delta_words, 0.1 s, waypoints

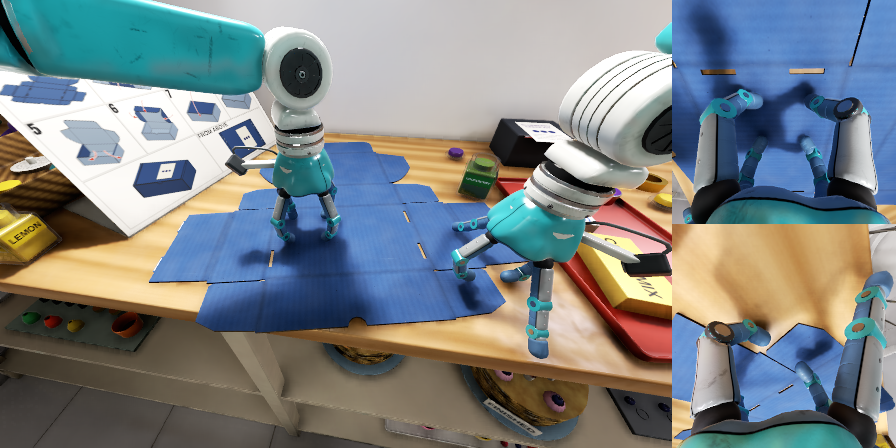R 198 267 196, -14 99 0, -99 -14 -7, 40, tips 0 -27 112, 93 0 111, 0 27 111, -93 0 111. L -44 259 299, 0 100 -1, -75 1 66, 62, tips 0 38 123, 38 0 123, 0 -38 123, -37 0 123. Base. Head 0 41. Camera 274, 0 66 75, 100 0 0

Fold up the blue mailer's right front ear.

R down 2 away 1 cw 1 open 1t500500500i503500497m500500500r497500498 L left 1 down 15 near 1 tipaway 0 close 1t500500500i497500501m500500500r491500502 B500500500 E501497
